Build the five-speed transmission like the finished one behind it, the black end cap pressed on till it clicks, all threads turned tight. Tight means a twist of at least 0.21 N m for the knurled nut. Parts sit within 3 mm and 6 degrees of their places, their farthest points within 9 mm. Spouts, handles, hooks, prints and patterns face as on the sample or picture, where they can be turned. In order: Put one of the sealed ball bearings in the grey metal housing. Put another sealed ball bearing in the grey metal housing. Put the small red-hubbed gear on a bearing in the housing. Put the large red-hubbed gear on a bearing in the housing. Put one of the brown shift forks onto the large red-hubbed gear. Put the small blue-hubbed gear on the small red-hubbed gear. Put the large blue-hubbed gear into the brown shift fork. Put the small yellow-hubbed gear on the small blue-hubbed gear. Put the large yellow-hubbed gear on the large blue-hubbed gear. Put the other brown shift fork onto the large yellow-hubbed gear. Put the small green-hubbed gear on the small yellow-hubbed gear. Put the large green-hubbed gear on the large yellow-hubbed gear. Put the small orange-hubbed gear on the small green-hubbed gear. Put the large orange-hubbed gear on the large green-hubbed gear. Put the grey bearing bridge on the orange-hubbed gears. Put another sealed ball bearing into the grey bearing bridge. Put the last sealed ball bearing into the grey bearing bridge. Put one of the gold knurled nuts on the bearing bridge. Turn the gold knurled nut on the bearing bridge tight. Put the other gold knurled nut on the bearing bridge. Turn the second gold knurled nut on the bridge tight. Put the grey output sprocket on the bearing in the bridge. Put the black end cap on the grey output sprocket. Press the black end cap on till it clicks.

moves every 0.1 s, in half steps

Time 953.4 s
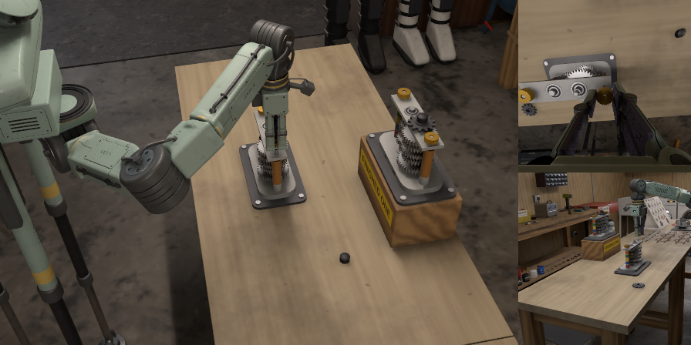C542 R501715517500600500508500400026e448679448

hold
hold
R502508500
R502516500
R500520500
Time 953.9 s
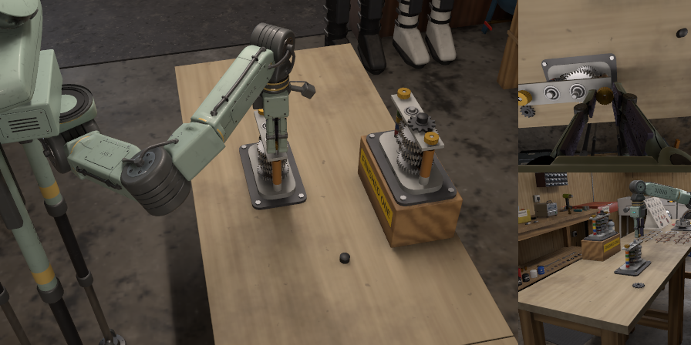C542 R502717517500600500508500400026e448680448

R500520500
R500518500
R500516500500506500500
R500508500500542500500e492484501
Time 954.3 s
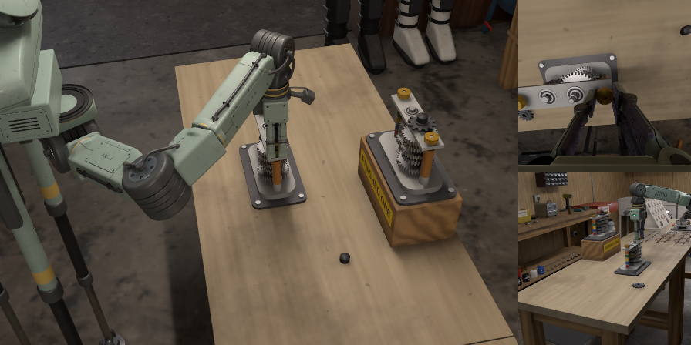C542 R501720517500600500503500400026e449682447

R500504500500582500500e486468502
R500504500500604500500e483462503
R500504500500610500500e483460505
R500504500500612500500
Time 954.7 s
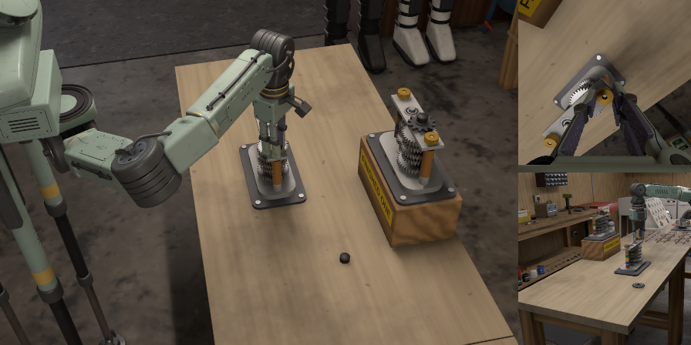C542 R501720517501600500436500424026e445674447

R500504500500610502500e494490501
R500504500502608500500
R500504500502608500500e502506498
R500504500500610500500
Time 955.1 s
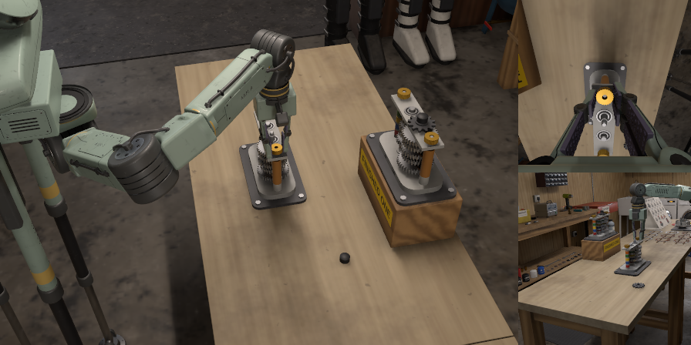C542 R502720517500600500400500491026e444672448

R500504500500610502500e504508499
R498504500500608500500
R498504500500608500500e502508498
R498504500502608502500
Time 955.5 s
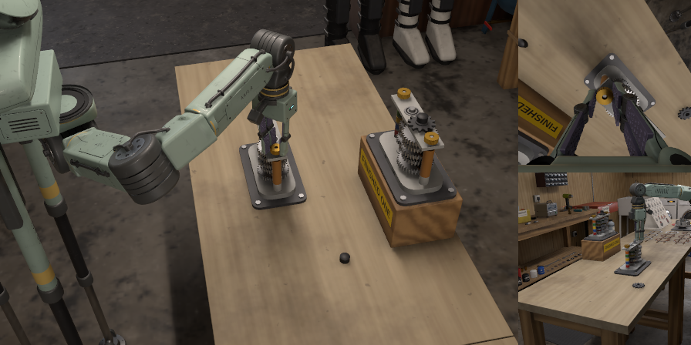C542 R502720517501600500424501564026e445673448

R498504500502608502500e502506498
R498504500500608500500
R498504500500608500500e502506498
R498504500502610500500
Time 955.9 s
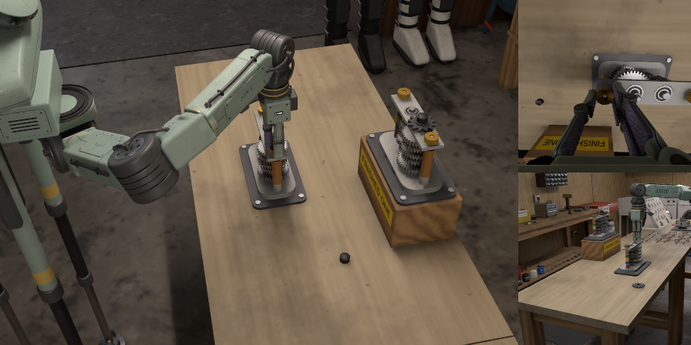C542 R502720517501600500491500600026e444672448

R500504500502610502500e504508499
R500504502502608502500
R500502502500608500500e504508499
R500502502500608500500
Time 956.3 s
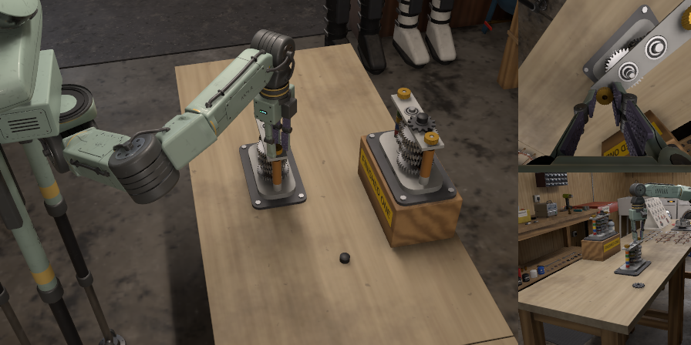C542 R501720517500600500564500577026e445672448

R500502500502608500500e500502500
R500502500502608500500e498500500
R500502500502610500500e500506498
R500502502500610500500e500500500
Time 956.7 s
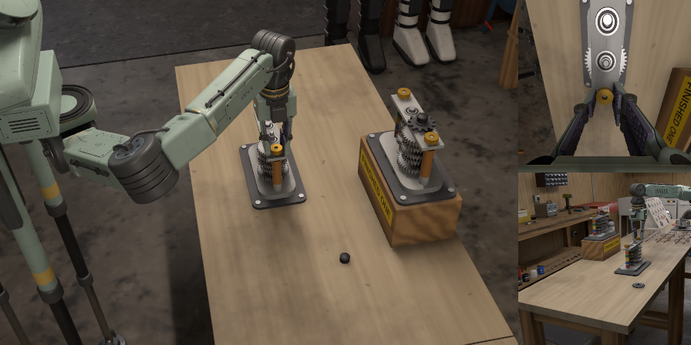C542 R501720517500600500600500509026e444672448

R500502502500602500500
R500502500500564500500
R500502500500526500500
hold
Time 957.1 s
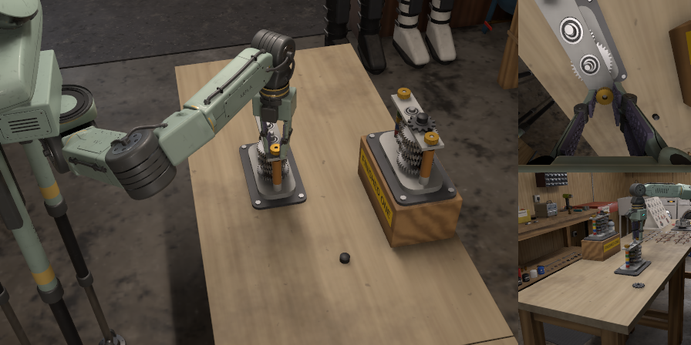C542 R501720517500600500595500470026e444670448

hold
R500502500500498500510
R500502500500498500508
hold
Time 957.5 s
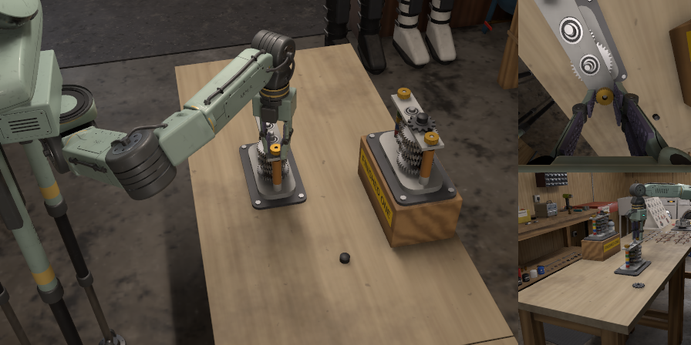C542 R501720517500600500596500471033e444670448

hold
R500500500500492500500
R500500500500454500500
R500500500500414500500e515532494
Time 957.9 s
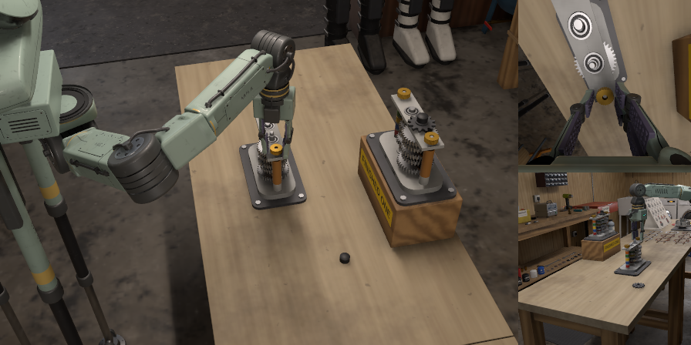C542 R501720517500600500600500492034e444672448

R500500502500392500500
R500500500500390500500e517536497
R500502500500390500500
R500500500500386500500e508518499
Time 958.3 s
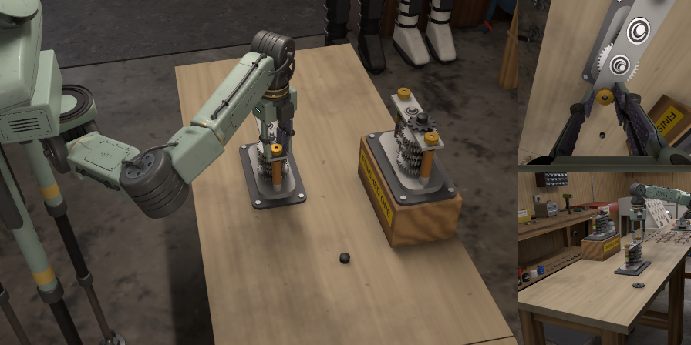C542 R501720517500600500575500567034e448680447

R500500500500386500500e502504500
R500500500498388500500e502502500
R500500500500386500500e500500500
R500500500500386500500e502508498
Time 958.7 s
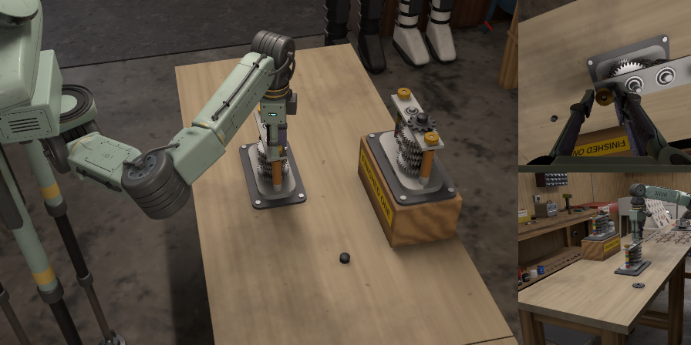C542 R501720517500600500502500600034e448681447

R500500500500388500500e498496500
R500500500500388500500e500500500
R500500500500390500500e496490501
R500500500500388500500e500500500
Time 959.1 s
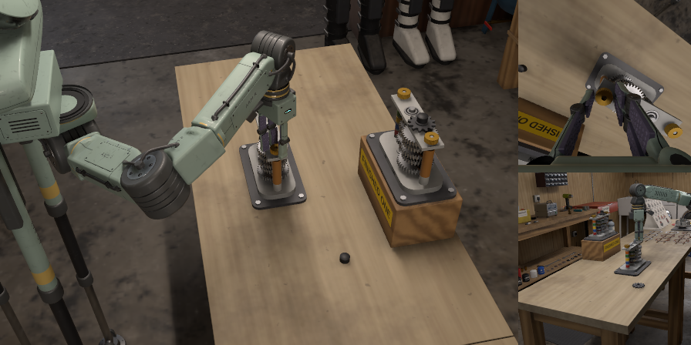C542 R501720517500600500429500570034e448681447

R500500500500386498500e500498500
R500500500500388500500e502502500
R500500500498388500500e502504500
R500500500500386500500e498498500
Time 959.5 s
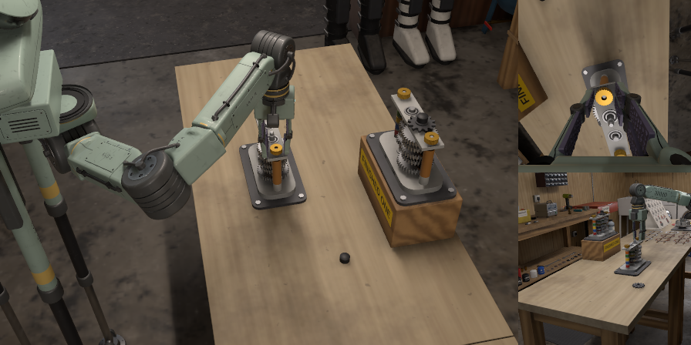C542 R501720517500600500400500497034e449681447

R500500500500386500500e502508498
R500500500500386500500e498496500
R502500502500388500500e500504498
R500500500500388498500e498498500
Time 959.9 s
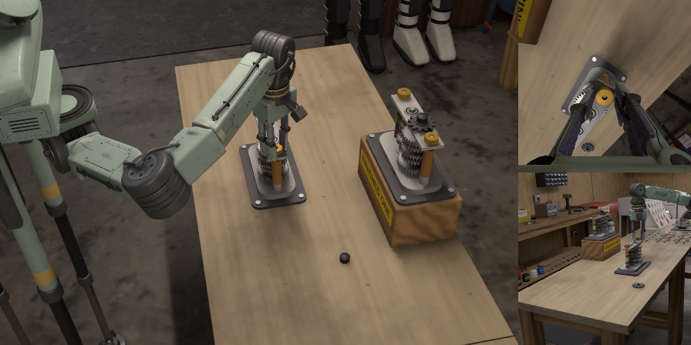C542 R501720517500600500434500425034e449681447

R500500500500386500500e498502498
R500500498500386500500e496492499
R500500500500390500500e498496500
R500500500500388500500e504512499
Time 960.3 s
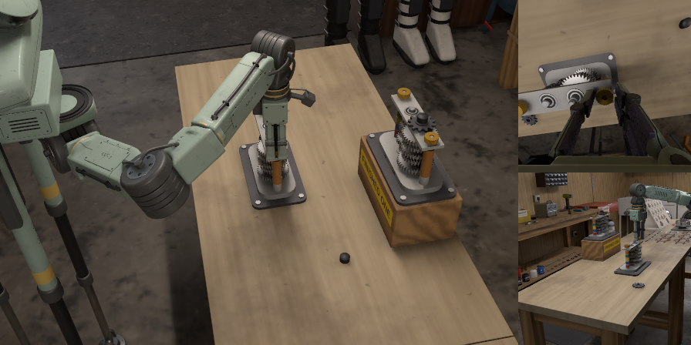C542 R501720517500600500509500400034e448681447

R500500500500388500500e512528500
R500500500500392500500e504508501
R500502500500430500500e494490499
hold
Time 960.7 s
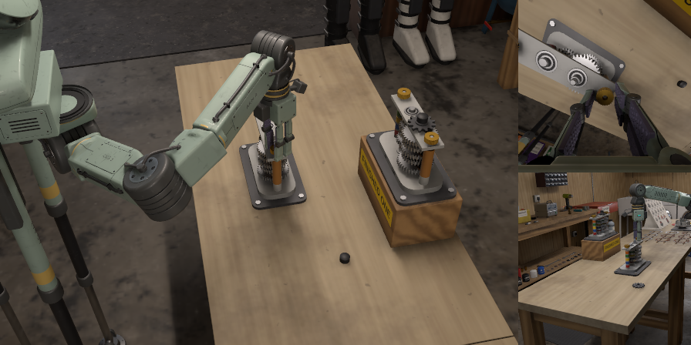C542 R501721517500600500565500424034e449682447

R500500500
R500500500500500500482
hold
hold
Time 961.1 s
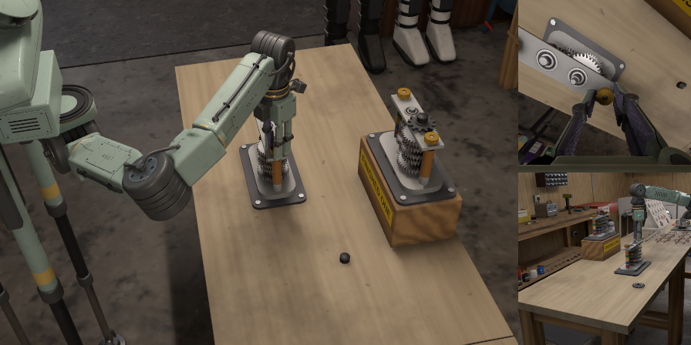C542 R501721517500600500565500424027e449682447

hold
hold
hold
R500500500500508500500
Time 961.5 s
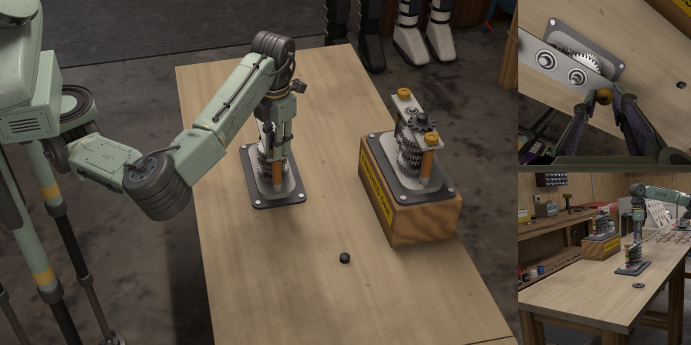C542 R501721517500600500564500424026e449682447

R500500500500546500500e494482501
R500500500500588500500
R500500500500608500500e483460503
R500500500500612500500
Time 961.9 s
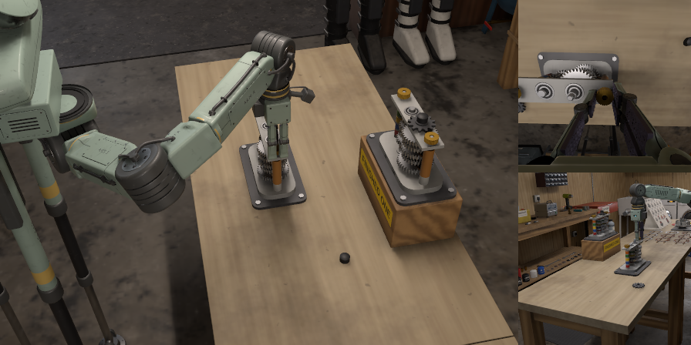C542 R501721517500600500508500400026e447677447

R500498500500614500500
R500498500500614500500e493484503
R500498500500614500500
R500498500500612500500e500498502
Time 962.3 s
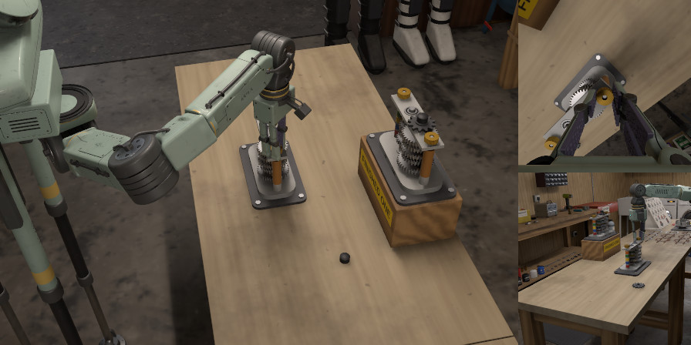C542 R501721517500600500433500426026e444672448

R500498500500616500500
R500498500500616500500e502504500
R500498500500614500500
R500498500500612500500e502504498
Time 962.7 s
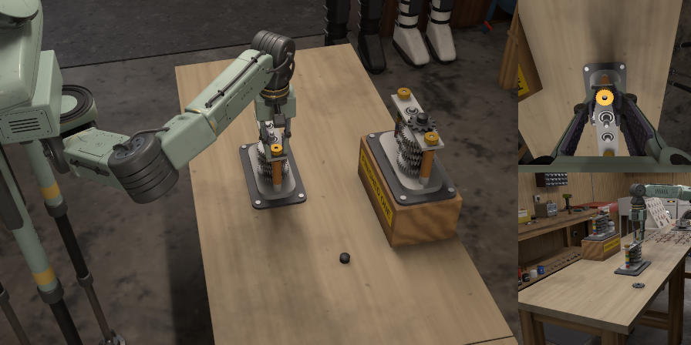C542 R502721517500600500400500499026e444672448

R498498500500612500500
R498498500502614500500e500504498
R498498500502612500500e504510499
R498498500500614500500e504506501
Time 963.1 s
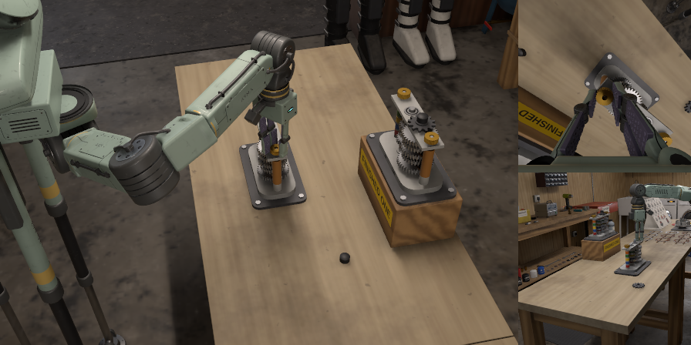C542 R502721517500600500432500573026e444673448

R498498500500616500500e502504500
R498498500502614500500
R498498500502612500500e500500500
R498498500502612500500e502502500
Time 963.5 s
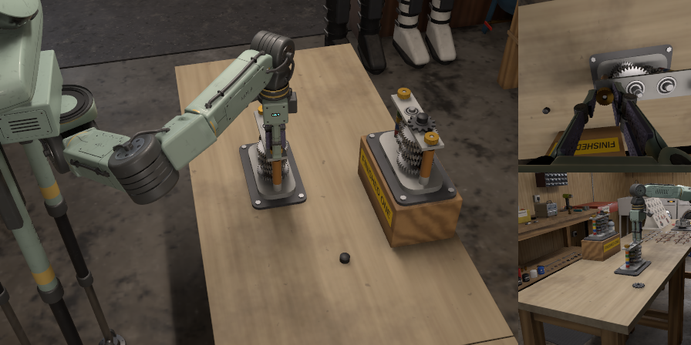C542 R502721517501600500507500600026e444672448

R498498500502614502500e504506499
R498498502502614500500e500498500
R500498502502612500500e500502500
R500498500502612500500e498500500
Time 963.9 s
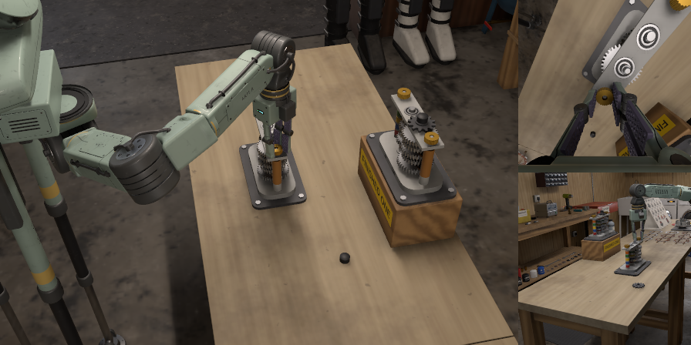C542 R501721517500600500578500563026e445673448

R500498500502614500500e498502498
R500498500502614500500e498498500
R500498502500612500500
R500496502500606498500
